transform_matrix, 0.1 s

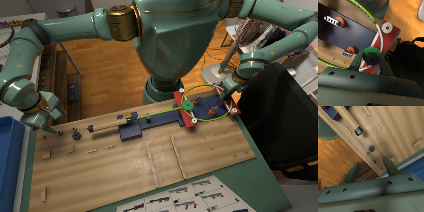R 282 -576 191, 0 1 -100, 84 -54 -1, 68. L 376 145 128, -1 -1 -100, -12 99 -1, 46. Base. Camera 631 -325 733, -45 21 -87, 37 93 3
right matrix: 0.538 0.843 -0.003 0.282 0.843 -0.538 0.012 -0.576 0.009 -0.009 -1.000 0.191; gripper: 0.068
left matrix: -0.993 -0.117 -0.013 0.376 -0.117 0.993 -0.008 0.145 0.014 -0.006 -1.000 0.128; gripper: 0.046
base: 0.000 0.000 0.000

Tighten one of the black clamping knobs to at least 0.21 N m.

left matrix: -0.889 -0.457 -0.017 0.376 -0.457 0.889 -0.006 0.145 0.018 0.002 -1.000 0.128
